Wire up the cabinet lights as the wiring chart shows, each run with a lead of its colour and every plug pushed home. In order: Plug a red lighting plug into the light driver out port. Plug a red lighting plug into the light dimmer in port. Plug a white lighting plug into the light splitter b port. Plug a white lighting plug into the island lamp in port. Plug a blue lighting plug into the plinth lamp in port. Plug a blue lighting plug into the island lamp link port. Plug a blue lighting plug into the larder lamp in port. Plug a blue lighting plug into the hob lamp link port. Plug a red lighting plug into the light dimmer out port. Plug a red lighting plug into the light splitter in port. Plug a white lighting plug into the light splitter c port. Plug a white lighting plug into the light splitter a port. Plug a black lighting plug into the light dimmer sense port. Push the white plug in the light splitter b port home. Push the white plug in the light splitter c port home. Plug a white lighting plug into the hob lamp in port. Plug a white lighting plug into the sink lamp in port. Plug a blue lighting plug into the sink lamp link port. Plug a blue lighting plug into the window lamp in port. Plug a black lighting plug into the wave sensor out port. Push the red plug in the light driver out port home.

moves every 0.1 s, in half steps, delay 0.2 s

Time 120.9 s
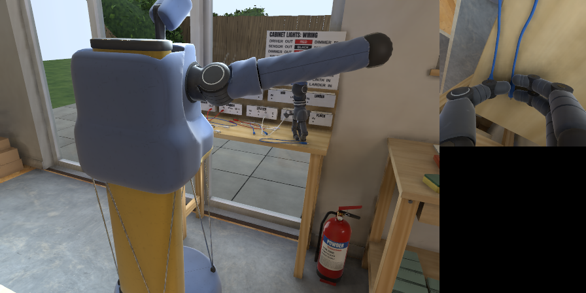C522 R609633605511599490495510599003t500485659i515508660m485512660e635517517

Rt500506497m500495498
R498502499
hold
hold
Rt500508496i500495497m500494497
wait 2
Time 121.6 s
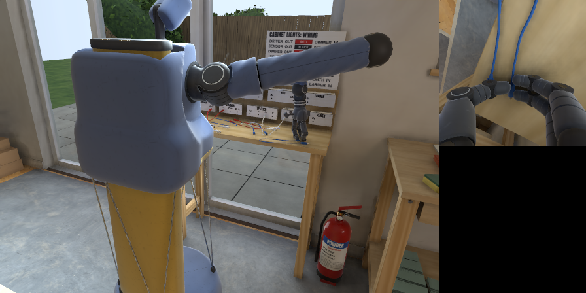C522 R609633605511599490495510599003t500485659i515508660m485512660e635517517

R498494499t500509495m500492496
R497484501i500494496
R499472502t500510495
R503462506500498500500t500510494i500493496m500491496e496484495
R508460514502486501500t500511494m500491495e493480496
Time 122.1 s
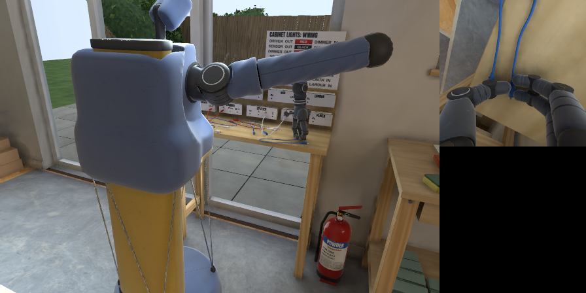C522 R609630605511599490495510599002t500485659i515508660m485512661e635517516

R512462523503470499500e494482494
R524464535504456500500t500512493i500492495m500489494e494484494
R534466548504446500500e498490496
R540476558506440501500t500513492i500491494e499496502
R543488565506438501500e500500507
